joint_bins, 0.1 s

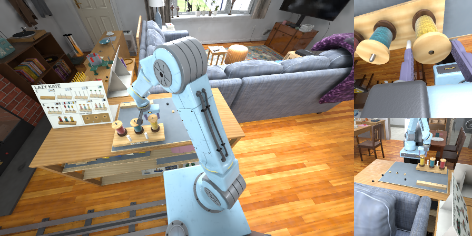R joints -30 30 4 107 -17 50 25, 462 266 175, 0 -1 -100, -3 -100 1, 57. Torso joints 536. Base. Head -10 52. Camera 14 171 716, 61 -11 -79, -18 -98 0

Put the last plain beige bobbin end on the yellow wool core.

128 129 128 129 129 125 129 170 128 128 128 128 128 128
